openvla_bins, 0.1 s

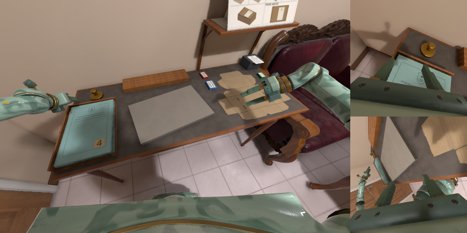R 341 -83 556, -74 33 59, 67 45 59, 70. L -558 -73 597, -32 -11 94, 89 -38 26, 70. Base. Head -3 54. Camera 573, 0 -58 -81

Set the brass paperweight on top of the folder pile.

128 128 128 128 128 128 162 128 128 128 128 128 128 163 133 147 118 128 128
